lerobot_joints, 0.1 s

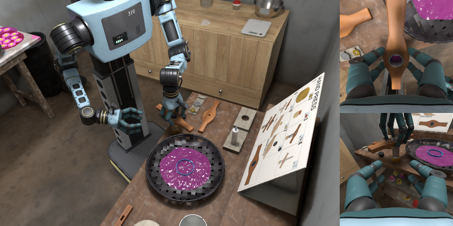R joints -48 -4 15 122 91 -60 -10, 306 -147 881, 66 71 -24, 73 -68 0, 55, tips 19 -36 131, 19 35 131, -19 35 131, -19 -36 131. L joints 30 -5 -46 91 20 -113 143, 413 -30 898, 1 -1 -100, 1 -100 1, 43, tips 19 29 130, 19 -30 131, -19 -31 131, -19 30 131. Torso joints 757. Base. Camera 1025 -522 1745, -55 42 -72, 67 74 -8
{"right_j1.pos": -48.4, "right_j2.pos": -3.8, "right_j3.pos": 14.5, "right_j4.pos": 122.4, "right_j5.pos": 91.4, "right_j6.pos": -59.6, "right_j7.pos": -10.1, "right_grip.pos": 49, "right_thumb_x.pos": 18.6, "right_thumb_y.pos": -36.1, "right_thumb_z.pos": 130.8, "right_index_x.pos": 18.6, "right_index_y.pos": 35.3, "right_index_z.pos": 130.6, "right_middle_x.pos": -18.6, "right_middle_y.pos": 35.3, "right_middle_z.pos": 130.6, "right_ring_x.pos": -18.6, "right_ring_y.pos": -36.0, "right_ring_z.pos": 130.6, "left_j1.pos": 30.2, "left_j2.pos": -4.5, "left_j3.pos": -46.4, "left_j4.pos": 90.6, "left_j5.pos": 19.9, "left_j6.pos": -113.1, "left_j7.pos": 142.6, "left_grip.pos": 39, "left_thumb_x.pos": 18.8, "left_thumb_y.pos": 29.1, "left_thumb_z.pos": 130.2, "left_index_x.pos": 18.6, "left_index_y.pos": -30.3, "left_index_z.pos": 130.7, "left_middle_x.pos": -18.6, "left_middle_y.pos": -31.2, "left_middle_z.pos": 130.6, "left_ring_x.pos": -18.6, "left_ring_y.pos": 30.5, "left_ring_z.pos": 130.6, "t1.pos": 756.7, "forward.pos": 0.0, "left.pos": 0.0, "turn_left.pos": 0.0}

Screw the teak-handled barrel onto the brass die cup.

{"right_j1.pos": -48.3, "right_j2.pos": -3.7, "right_j3.pos": 14.5, "right_j4.pos": 122.4, "right_j5.pos": 91.3, "right_j6.pos": -59.6, "right_j7.pos": -10.0, "right_grip.pos": 50, "right_thumb_x.pos": 18.6, "right_thumb_y.pos": -36.2, "right_thumb_z.pos": 130.7, "right_index_x.pos": 18.6, "right_index_y.pos": 35.7, "right_index_z.pos": 130.6, "right_middle_x.pos": -18.6, "right_middle_y.pos": 35.7, "right_middle_z.pos": 130.6, "right_ring_x.pos": -18.6, "right_ring_y.pos": -36.4, "right_ring_z.pos": 130.6, "left_j1.pos": 29.7, "left_j2.pos": -4.9, "left_j3.pos": -46.3, "left_j4.pos": 89.6, "left_j5.pos": 18.9, "left_j6.pos": -112.5, "left_j7.pos": 144.6, "left_grip.pos": 25, "left_thumb_x.pos": 18.8, "left_thumb_y.pos": 10.8, "left_thumb_z.pos": 125.5, "left_index_x.pos": 20.6, "left_index_y.pos": 0.7, "left_index_z.pos": 119.7, "left_middle_x.pos": -16.6, "left_middle_y.pos": 0.8, "left_middle_z.pos": 118.6, "left_ring_x.pos": -16.6, "left_ring_y.pos": -0.6, "left_ring_z.pos": 119.6, "t1.pos": 756.4, "forward.pos": 0.1, "left.pos": 0.0, "turn_left.pos": 0.0}
